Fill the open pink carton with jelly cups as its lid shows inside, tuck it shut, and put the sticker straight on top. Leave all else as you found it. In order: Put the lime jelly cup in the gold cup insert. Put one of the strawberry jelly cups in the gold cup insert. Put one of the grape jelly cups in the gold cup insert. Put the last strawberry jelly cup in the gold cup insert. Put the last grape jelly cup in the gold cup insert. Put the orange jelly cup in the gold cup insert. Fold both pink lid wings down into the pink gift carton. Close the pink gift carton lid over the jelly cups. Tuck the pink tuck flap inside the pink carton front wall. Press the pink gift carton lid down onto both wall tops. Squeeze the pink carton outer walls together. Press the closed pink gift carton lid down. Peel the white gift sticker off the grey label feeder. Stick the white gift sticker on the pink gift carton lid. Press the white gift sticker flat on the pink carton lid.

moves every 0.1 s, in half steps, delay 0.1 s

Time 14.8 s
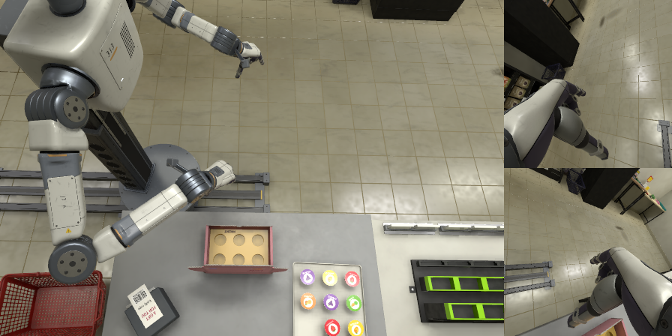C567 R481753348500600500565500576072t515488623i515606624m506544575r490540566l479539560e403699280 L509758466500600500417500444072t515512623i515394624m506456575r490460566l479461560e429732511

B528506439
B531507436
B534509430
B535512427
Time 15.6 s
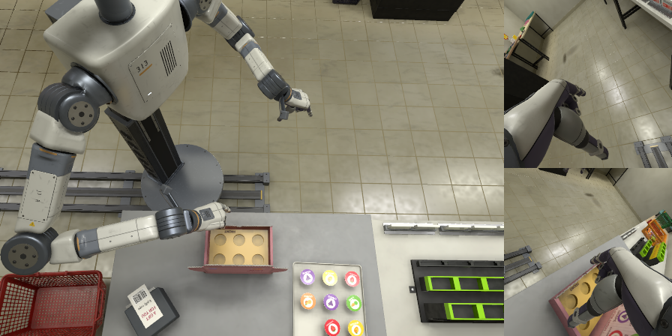C567 R476753316500600500591500543072t515488623i515606624m506544575r490540566l479539560e377699285 L551758411500600500401500484072t515512623i515394624m506456575r490460566l479461560e495732486

B537527416
B535530416
B532531418
B531532419
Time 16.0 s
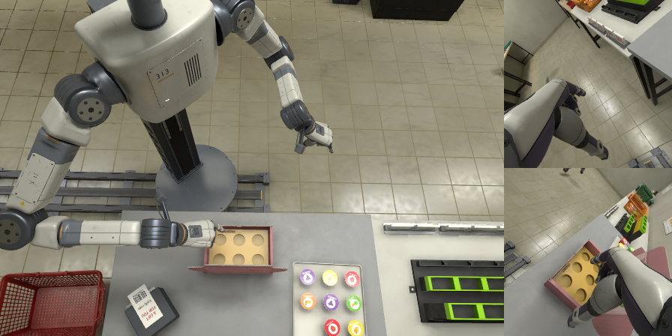C567 R470754304500600500598500518072t515488623i515606624m506544575r490540566l479539560e366699300 L566759378500600500400500509072t515512623i515394624m506456575r490460566l479461560e531732464

B528534420
B524535422
B521534424
B518533428
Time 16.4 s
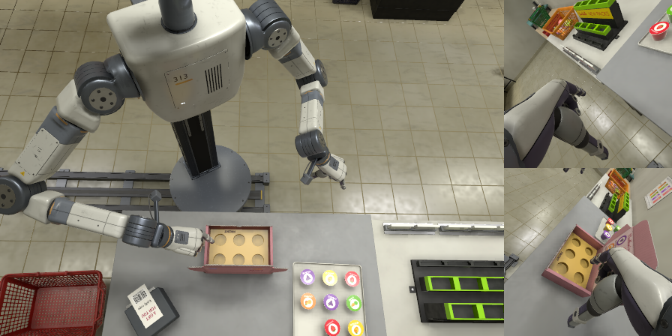C567 R462754300500600500600500494072t515488623i515606624m506544575r490540566l479539560e360699320 L573759348500600500406500533072t515512623i515394624m506456575r490460566l479461560e559732439

B515531432
B512529436
B509527440
B507525445
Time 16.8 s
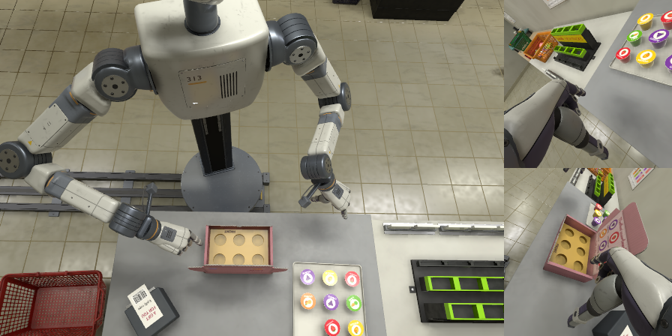C567 R453754302500600500596500473072t515488623i515606624m506544575r490540566l479539560e358699343 L572759326500600500414500552072t515512623i515394624m506456575r490460566l479461560e578732417

B505522451
B504518458
B503515464
B501513470
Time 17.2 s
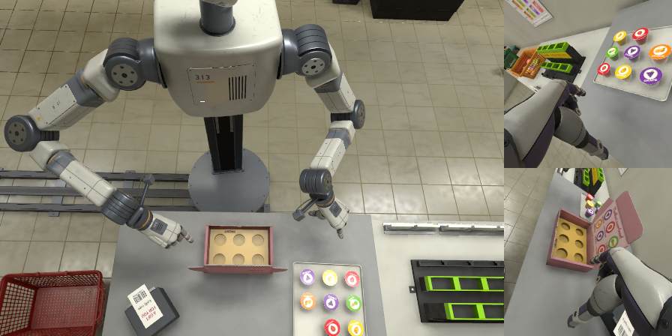C567 R447753306500600500592500460072t515488623i515606624m506544575r490540566l479539560e358699361 L568758313500600500423500564072t515512623i515394624m506456575r490460566l479461560e587732401

B501510477
B501507484
B500504491
hold
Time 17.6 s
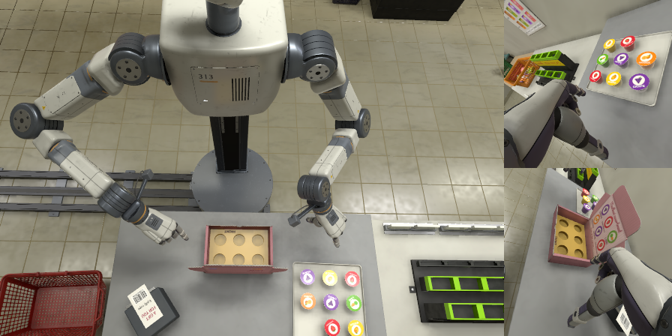C567 R444753309500600500589500454072t515488623i515606624m506544575r490540566l479539560e359699371 L565758308500600500427500568072t515512623i515394624m506456575r490460566l479461560e591732393

hold
hold
hold
hold
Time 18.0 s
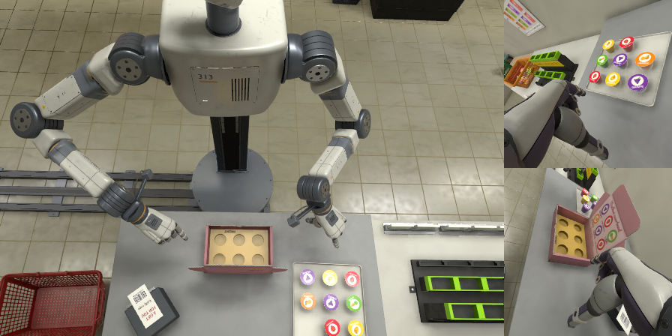C567 R444754309500600500589500454072t515488623i515606624m506544575r490540566l479539560e360699371 L565758308500600500427500569072t515512623i515394624m506456575r490460566l479461560e591732393

L511508479499500502500t500491502i500509502
L524514453497500501500t500488501i500511501
L541524423497500503500t500488501i500513501
L552530403494502504500t500489500i500512500
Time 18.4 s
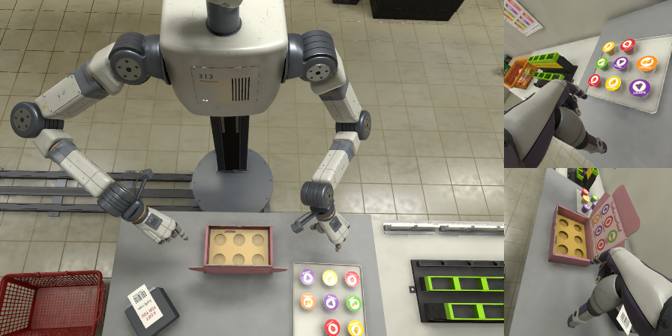C567 R444753309500600500589500454072t515488623i515606624m506544575r490540566l479539560e360699371 L568760302499600499427500569057t515502625i515405625m506456575r490460566l479461560e591732391

L560534391494502506500t500489500i500511500
L560534391494502506500t500496500i500505500m500500499e499488441
L560536391494502504500t501484499i501515499m500500497r500500497l500500498e495486433
L560536389492502504500t500498500i500504500m500500499r500500499l500501500e488484428
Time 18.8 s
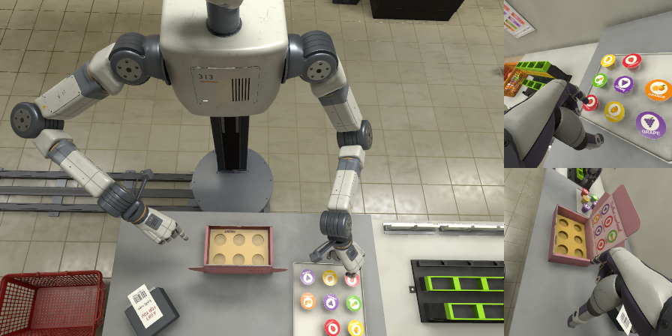C567 R444753309500600500589500454072t515488623i515606624m506544575r490540566l479539560e360699371 L580767281495600496428499570041t515492625i516416625m506456574r490460566l479461560e590730381

L560538385492502504500t500485499i500514499m500500498r500500498l500500499e482482422
L559538389492500504500t499504500i499494500m500500502r500500501l500500501e477478418
L541532421495500503500i499493500
L519524462
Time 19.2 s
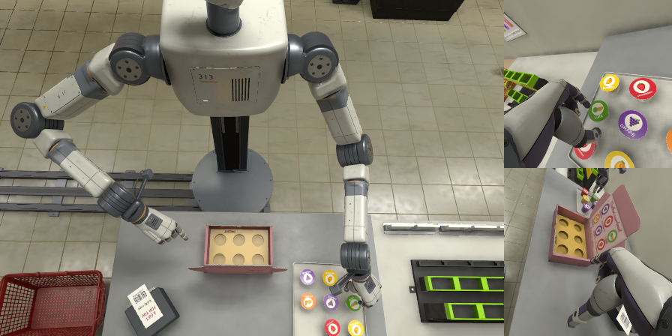C567 R444754309500600500589500454072t515488623i515606624m506544575r490540566l479539560e360699371 L591775259492599493429499570029t515484624i515423625m506456573r490460565l479461559e587726365

L505512491r500500501
L502504501
L500500500497500501500
hold
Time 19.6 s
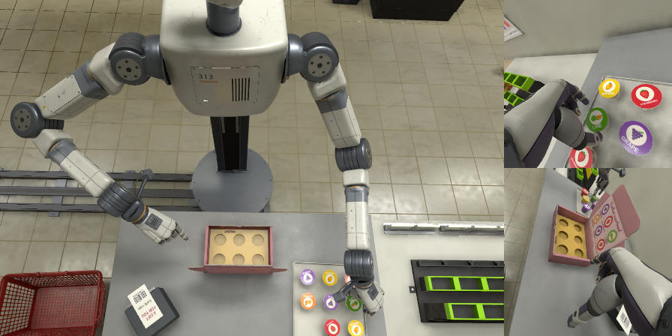C567 R444753309500600500589500454072t515488623i515606624m506544575r490540566l479539560e360699371 L593777256492599492429500570037t515489624i515417625m506456575r490460566l478461560e586725361

hold
L500514500
L500530500
L497540501
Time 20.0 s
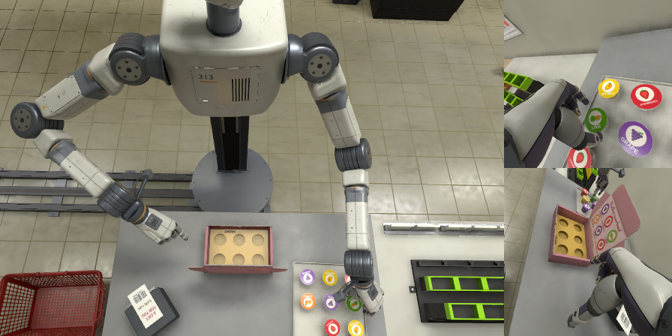C567 R444753309500600500589500454072t515488623i515606624m506544575r490540566l479539560e360699371 L592779256491599491429500570037t515489624i515417625m506456575r490460566l478461560e585725361

L498536499
L500524500
hold
hold
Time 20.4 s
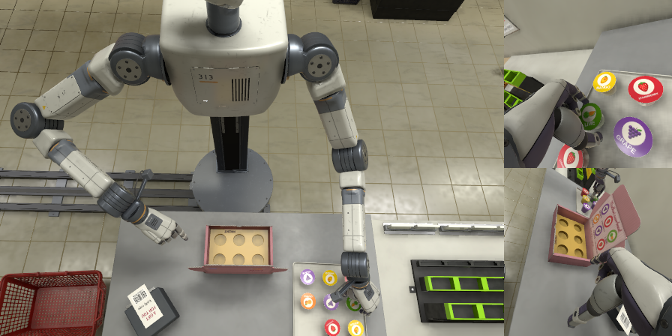C567 R444754309500600500589500454072t515488623i515606624m506544575r490540566l479539560e360699371 L592785256491599491429500570037t515489624i515417625m506456575r490460566l478461560e583726361

hold
Lt500494500i500505500
hold
Li500505500
Lt500496500i500505500
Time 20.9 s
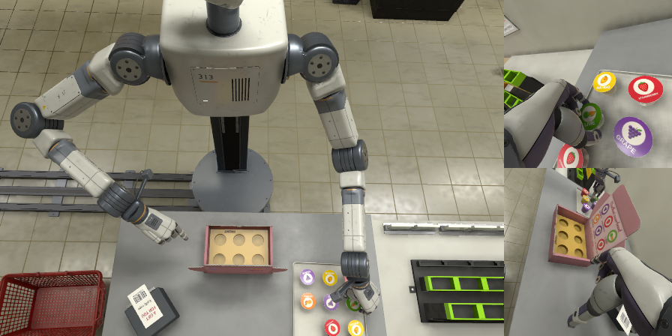C567 R444753309500600500589500454072t515488623i515606624m506544575r490540566l479539560e360699371 L592785256491599491429500570030t515484624i515422625m506456575r490460566l478461560e583726361

Lt500497500i500505500
Lt500496500i500505500
Lt500499500i500501500
Lt501495499i501505499m500500499r500500499l500500499
Lt501491498i501509498m500500497r500500497l501500497
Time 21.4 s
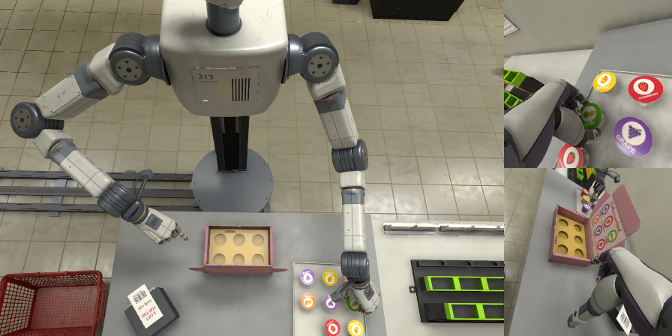C567 R444753309500600500589500454072t515488623i515606624m506544575r490540566l479539560e360699371 L592785256491599491429500570026t515482625i515425625m506456574r490460566l478461560e583726361

Lt501489498i501511498
L500488500m500500497r500500497l501499497
L498464499t500489498i501511498m500500497r500500497l501500498
L487444508m500500497l500500498
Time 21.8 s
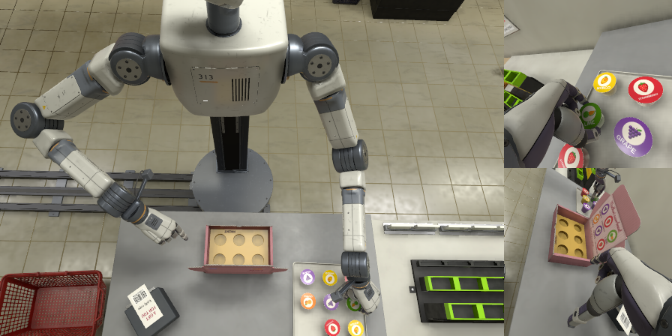C567 R444753309500600500589500454072t515488623i515606624m506544575r490540566l479539560e360699371 L592783256491599491429500570024t515480624i515427625m506456571r490460563l479460556e583726361

L463438523m500500497r500500497l500500498
L435448543
L411462557t501490499m500500497r500499497l500499498e497520539
L398474565
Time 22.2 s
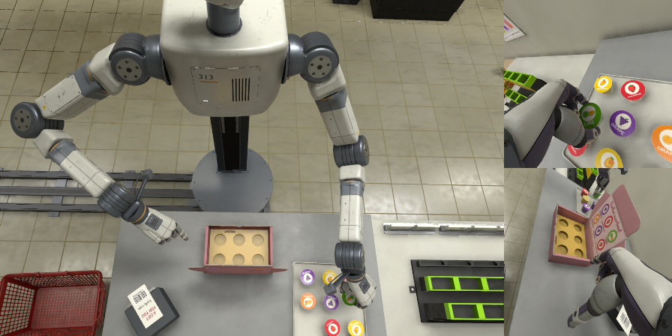C567 R444753309500600500589500454072t515488623i515606624m506544575r490540566l479539560e360699371 L583772262491599491429500570023t515480624i515427625m506456567r490460560l479460554e585728365

L395478566m500500497r500499498l500499498
L395480566
L393480567m500499498r500499498
L391482567
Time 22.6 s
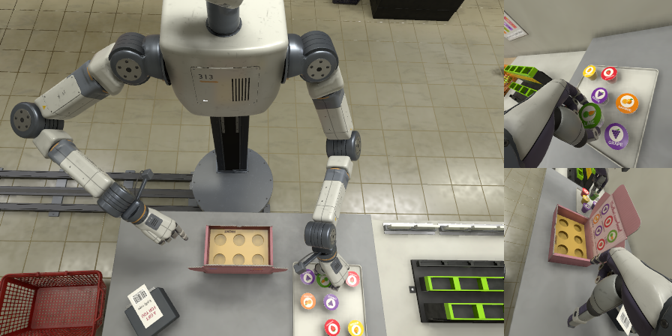C567 R444753309500600500589500454072t515488623i515606624m506544575r490540566l479539560e360699371 L563768275491599491429500570023t515480624i515427625m506456564r490459557l478459552e581733373

L390484564e458524518
L390488558m500500499r499498499l500499499e453520509
L387492553e444520504
L384496550e434520503
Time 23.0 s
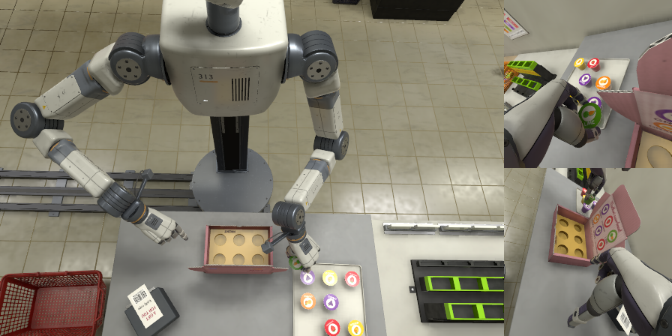C567 R444753309500600500589500454072t515488623i515606624m506544575r490540566l479539560e360699371 L541764287491599491429500570024t515480624i515427625m506455563r490457556l478458551e573738377

L383496545e430518500
L381500534e423514491
L381508515e418510481
L380516498e412502473
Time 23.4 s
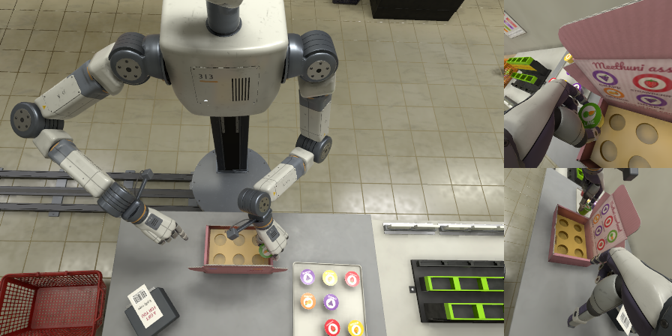C567 R444753309500600500589500454072t515488623i515606624m506544575r490540566l479539560e360699371 L517764295491599491429500570024t515480624i515427625m506455563r490457555l478458551e559742377

L378520486
L375522481e417484453
L374526481e436470428
L400526483e459466427
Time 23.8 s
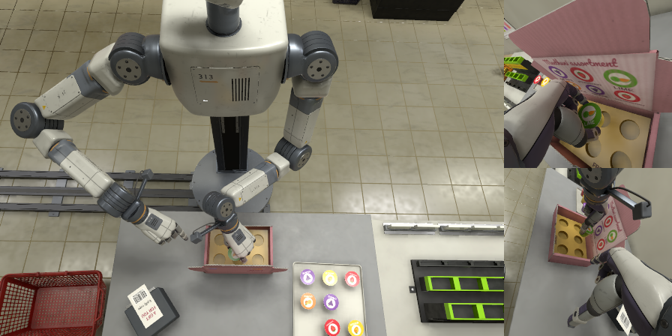C567 R444753309500600500589500454072t515488623i515606624m506544575r490540566l479539560e360699371 L492768293491599491429500570024t515480624i515427625m506455563r490457555l478458551e541741370

L444526490e482478454
L482520496e498492480
L500510500
hold
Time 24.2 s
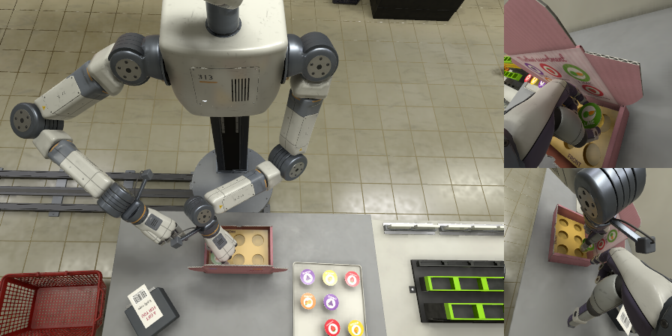C567 R444754309500600500589500454072t515488623i515606624m506544575r490540566l479539560e360699371 L482773291491599491429500570024t515480624i515427625m506455563r490457555l478458551e536736360

hold
hold
L498514499e506496494
L497530501e511492485
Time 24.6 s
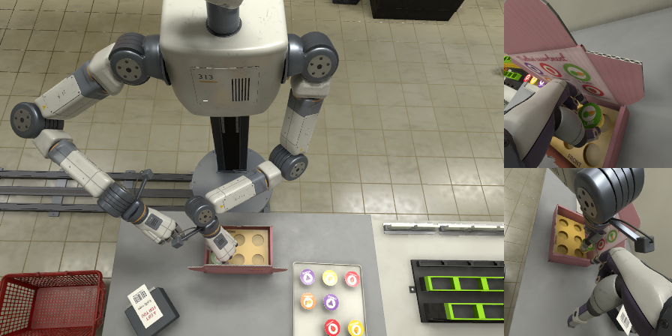C567 R444753309500600500589500454072t515488623i515606624m506544575r490540566l479539560e360699371 L482773291491599491429500570024t515480624i515427625m506455563r490457555l478458551e536736360

L500536500e515490480
L502534501e515492482
L500532500e511492485
L499528502e506494489
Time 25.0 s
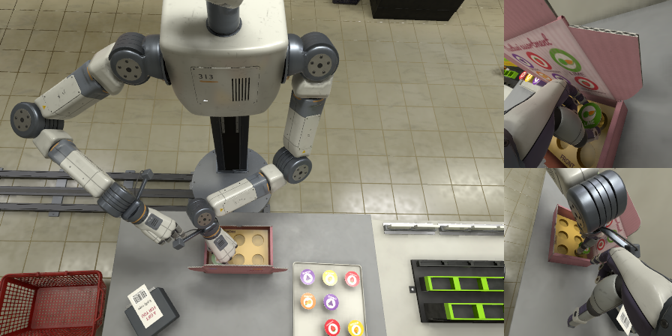C567 R444754309500600500589500454072t515488623i515606624m506544575r490540566l479539560e360699371 L482780291491599491429500570024t515480624i515427625m506455563r490457555l478458551e539734357

L500520500e506494489
L500514500e506496489
L500508500
L500504500
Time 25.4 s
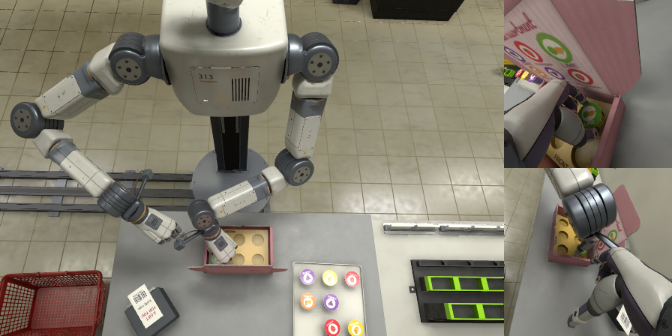C567 R444754309500600500589500454072t515488623i515606624m506544575r490540566l479539560e360699371 L482784291491599491429500570024t515480624i515427625m506455563r490457555l478458551e540733355

hold
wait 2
Lt500495499i500506499
Lt500499500i500501500
Lt500502500i500498500
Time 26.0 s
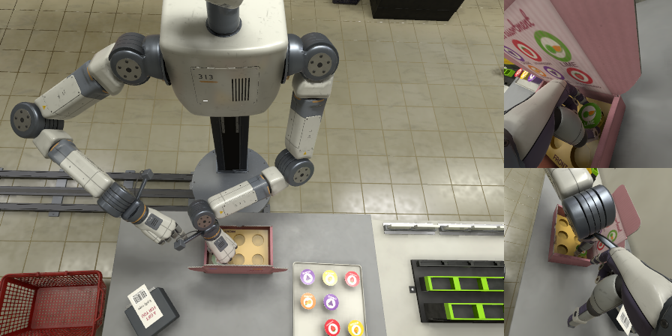C567 R444753309500600500589500454072t515488623i515606624m506544575r490540566l479539560e360699371 L482785291491599491429500570024t515480624i515427625m506455563r490457555l478458551e540733354

Lt500504500i500496500
Lt500509500i500492500m500501503r500501502l500501501
Li500492500m500501507r501504504l501503503
Lt500505500i500496500m500501508r500501505l500501504
